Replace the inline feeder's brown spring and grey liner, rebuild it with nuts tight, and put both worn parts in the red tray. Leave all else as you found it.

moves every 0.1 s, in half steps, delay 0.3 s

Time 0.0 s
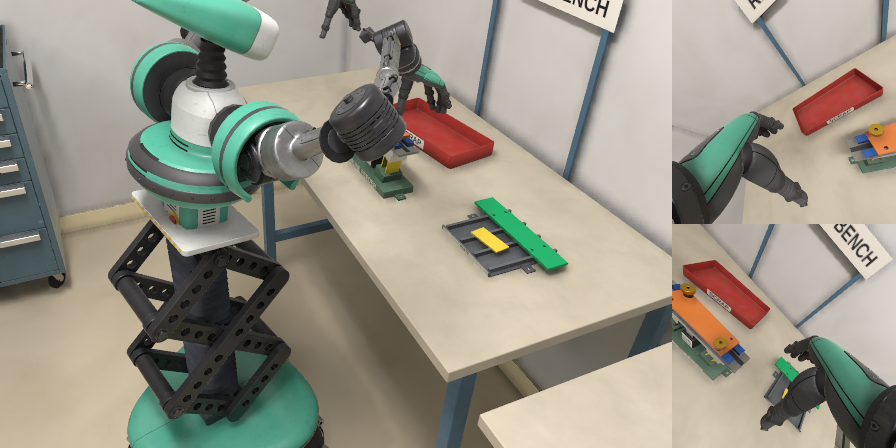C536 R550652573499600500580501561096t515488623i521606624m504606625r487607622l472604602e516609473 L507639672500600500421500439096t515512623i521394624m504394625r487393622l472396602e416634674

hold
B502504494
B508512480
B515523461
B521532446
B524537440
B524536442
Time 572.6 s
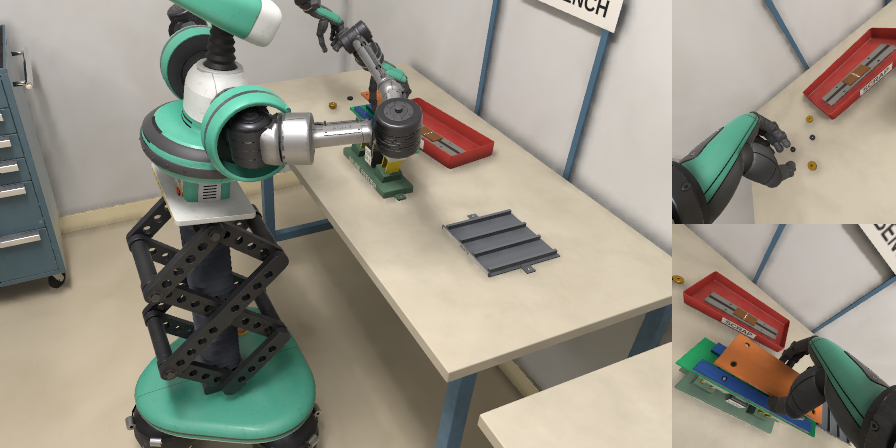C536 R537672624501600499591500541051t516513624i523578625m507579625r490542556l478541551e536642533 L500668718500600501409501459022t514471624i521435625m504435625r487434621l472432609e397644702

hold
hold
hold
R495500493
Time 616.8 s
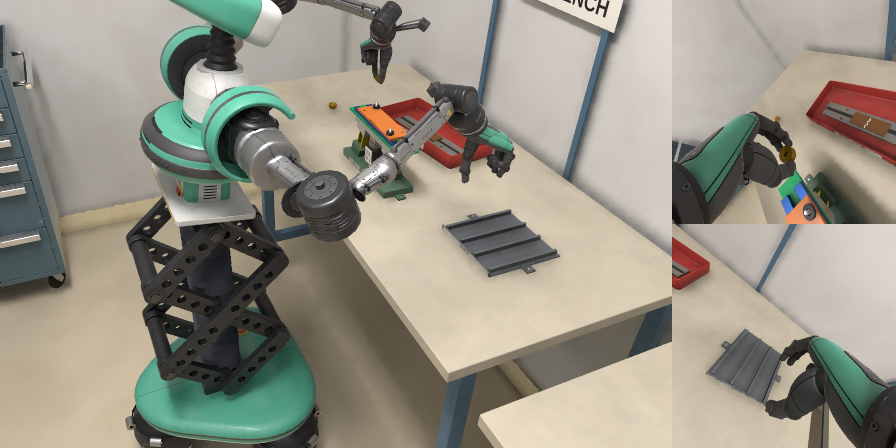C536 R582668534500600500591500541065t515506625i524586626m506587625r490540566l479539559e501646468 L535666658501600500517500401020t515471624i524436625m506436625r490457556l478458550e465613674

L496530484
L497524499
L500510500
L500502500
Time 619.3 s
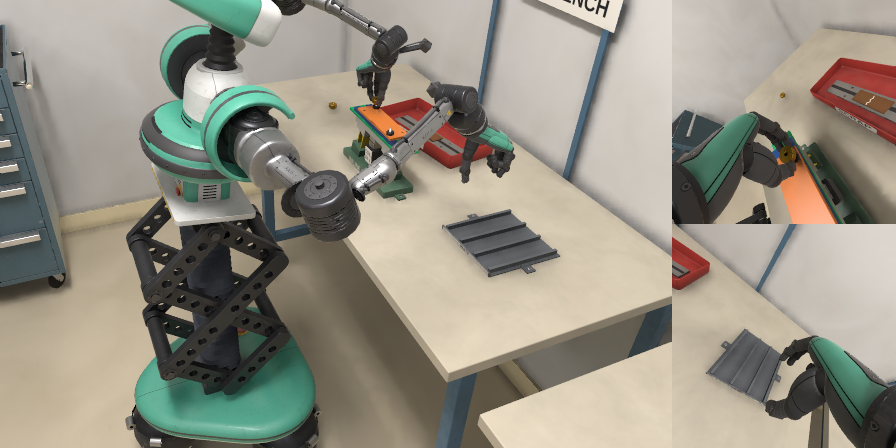C536 R582668534500600500591500541065t515506625i524586626m506587625r490540566l479539559e501646468 L532675642500600500531500405020t515471624i523436626m507436625r490457556l478458550e471611663

hold
L498500501500506500500
L498500501500512500500
L498498501500524500500
L498500501500538500500
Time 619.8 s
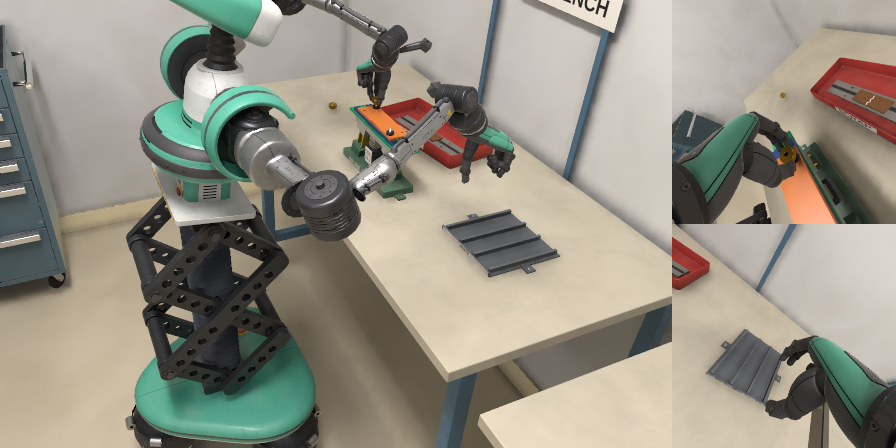C536 R582668534500600500591500541065t515506625i524586626m506587625r490540566l479539559e501646468 L532675642500600500531500405020t515471624i523436625m507436625r490457556l478458550e471611663

L498500501500564500500
L499500503500588500500e452486550
L499500503500602500500
L498500501500604500500
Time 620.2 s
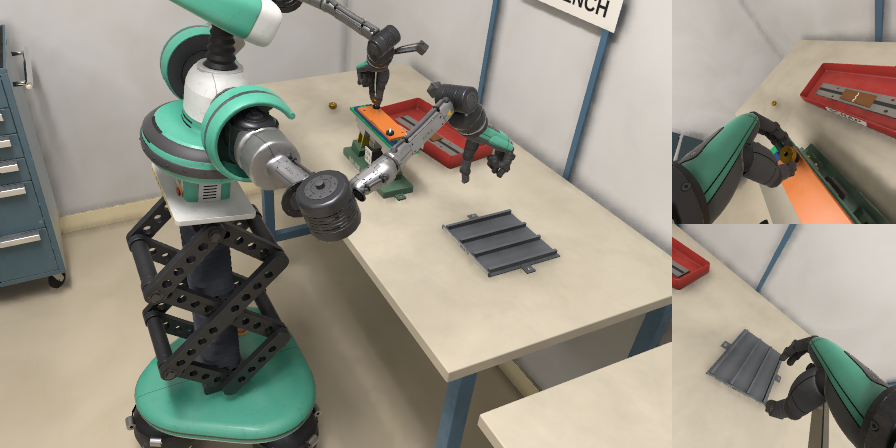C536 R582668534500600500591500541065t515506625i524586626m506587625r490540566l479539559e501646468 L532675642500600500510500400020t516471624i523436626m507436625r490457556l478458550e469610665

L500500500500604500500e431514572
L501500502500606500500
L498500501500606500500e427534569
L498500501498606501500
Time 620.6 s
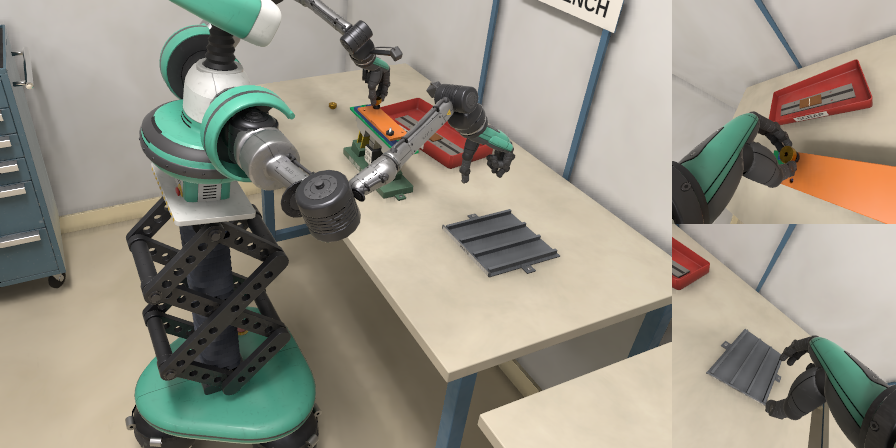C536 R582668534500600500591500541065t515506625i524586626m506587625r490540566l479539559e501646468 L532675642500600500442500418020t516471624i523436626m507436625r490457556l478458550e458609677

L500500500498606501500t499488497m499504499
L500500500498604501500e459550540
L500500500498602501500
L500500500498602501500
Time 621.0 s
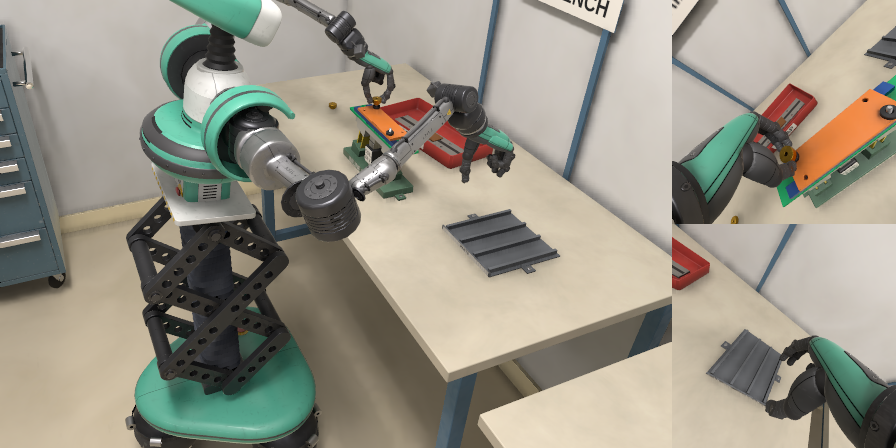C536 R582668534500600500591500541065t515506625i524586626m506587625r490540566l479539559e501646468 L532675642499600500402499480020t516471624i523436626m507436625r490457556l478458550e444616690

L500500500498604501500e519570517
L500500500498606501500
L500500500498606501500
L500500500499606498500e565524474
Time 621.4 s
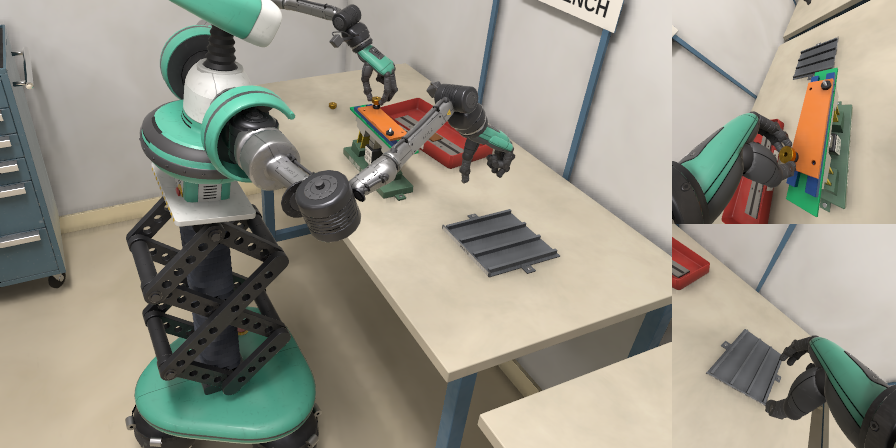C536 R582668534500600500591500541065t515506625i524586626m506587625r490540566l479539559e501646468 L532675642499600501414499550020t514471624i523436626m506436625r490457556l478458550e440626697

L500500500499606498500
L500498500500606500500
L500500500500606500500
L499500498500604500500e576490434
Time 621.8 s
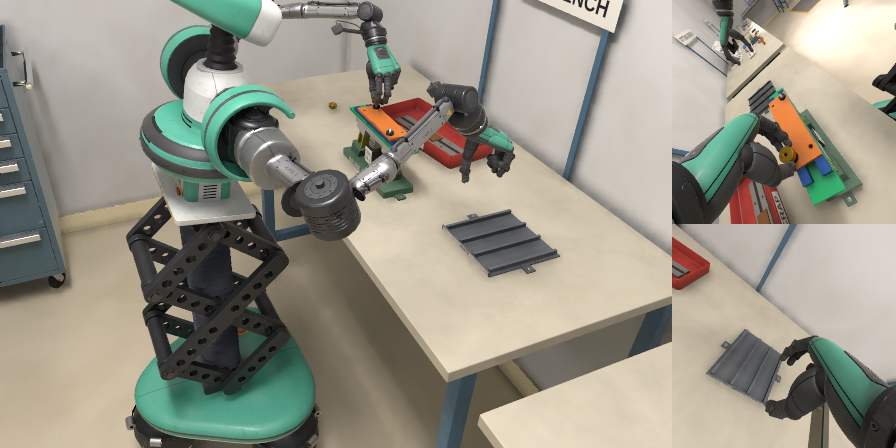C536 R582668534500600500591500541065t515506625i524586626m506587625r490540566l479539559e501646468 L532675642500600500471500596020t514471624i523436626m506436625r490457556l478458550e450636695

L499498498502586499500
L499498498502562499500
L499500498503534501500
hold
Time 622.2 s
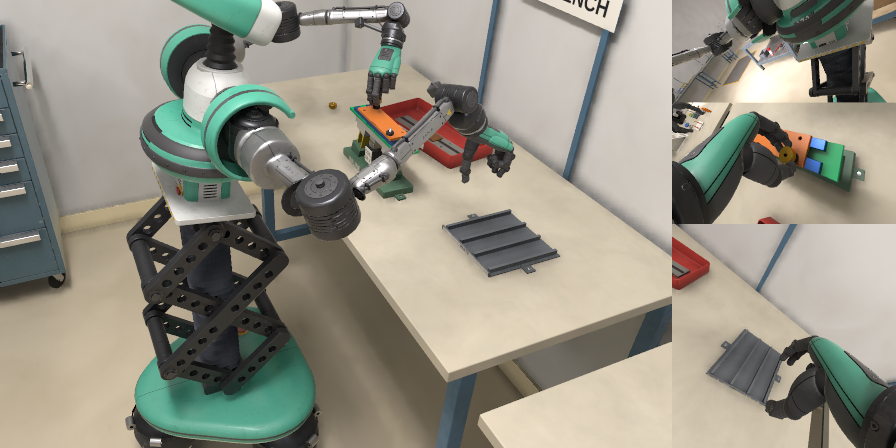C536 R582668534500600500591500541065t515506625i524586626m506587625r490540566l479539559e501646468 L532675642500600499542501591020t514471624i523436626m506436625r490457556l478458550e466638684

hold
L500500500504492499500t500490497i500505498m500503499
L497500499503478497500t500496499i500502499m500501499
L497500499503444497500t500501500i500499500m500499500e461498544
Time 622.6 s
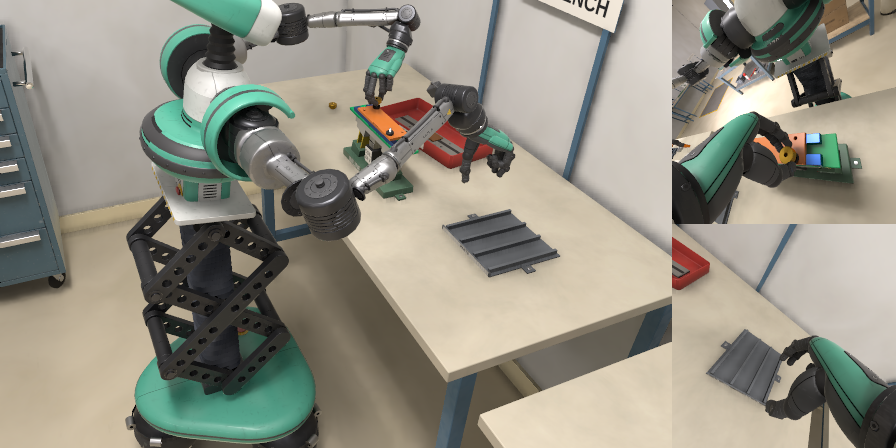C536 R582668534500600500591500541065t515506625i524586626m506587625r490540566l479539559e501646468 L532675642499600499561501579020t515472624i523437625m506437625r490457556l478458550e472637678

L500500500502412499500i499498500
L499500503500394500500t501501500i499497500m500498500e422494567
L499498503499390498500t501502500i500497500m500497500
L498500501499390498500t501505500i500494500m500495500r500500501l500500501e410478552
